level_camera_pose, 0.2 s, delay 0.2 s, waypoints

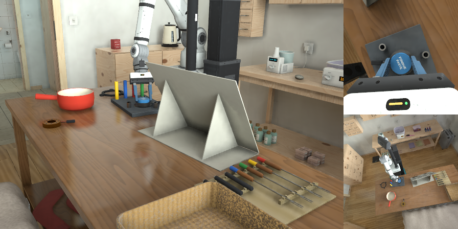R -127 396 1446, 10 91 -40, -97 0 -24, 55. Base. Camera 449, 0 31 95, 100 -1 0
R468599611510591460403500476055 B500500500

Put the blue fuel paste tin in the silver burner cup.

R468599611509591460403499476074
